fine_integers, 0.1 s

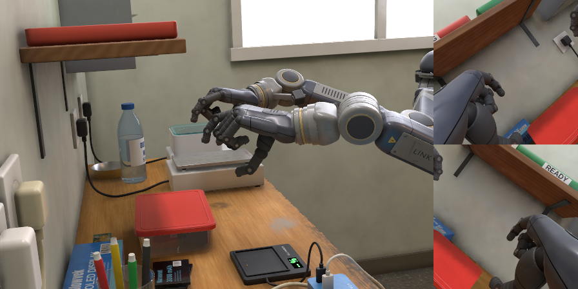R 743 -40 183, 67 23 -71, 67 23 71, 44, tips 15 7 119, 15 87 120, 6 43 74, -10 40 66, -22 39 60. L 756 189 185, 64 -30 -71, -64 30 -71, 43, tips 15 -7 119, 15 -87 120, 6 -44 74, -10 -40 66, -21 -39 60. Camera 926 1058 409, -18 -96 -23, -98 19 -5
74336,-4023,18325,14763,20774,8585,4351,1504,666,11907,1485,8687,12015,647,4345,7432,-1001,3998,6591,-2156,3866,5968,75629,18882,18458,-13768,21738,-8992,4316,1490,-692,11948,1486,-8655,12023,619,-4361,7438,-997,-4012,6581,-2099,-3934,5982

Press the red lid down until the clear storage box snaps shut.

done
